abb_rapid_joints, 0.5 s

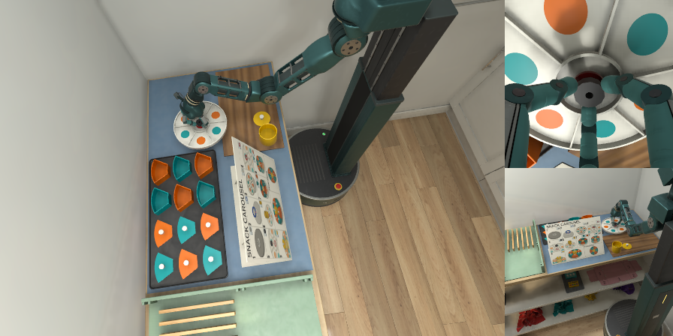R joints 4 40 77 10 -77 165, 643 -17 56, 0 0 -100, -98 -21 0, 30, tips 0 -23 151, 21 12 153, -20 12 153. Torso joints 669. Base. Camera 434 668 1117, 1 -37 -93, -99 14 -6
MoveAbsJ [3.7,39.6,76.5,10.5,-77.3,165.2], vmax, fine, tool0;
g_MoveTo 30.1;
Set_thumb [0.0,-22.7,151.3];
Set_index [20.8,12.0,152.6];
Set_middle [-20.3,11.7,152.9];
Set_torso [668.8];
Set_base [0.0,0.0,0.0];

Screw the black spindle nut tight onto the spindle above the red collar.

MoveAbsJ [8.6,49.9,55.6,38.6,-94.3,109.1], vmax, fine, tool0;
g_MoveTo 34.8;
Set_thumb [0.0,-26.8,152.5];
Set_index [22.5,13.4,152.7];
Set_middle [-20.5,12.3,152.4];
Set_base [-0.1,0.0,0.0];
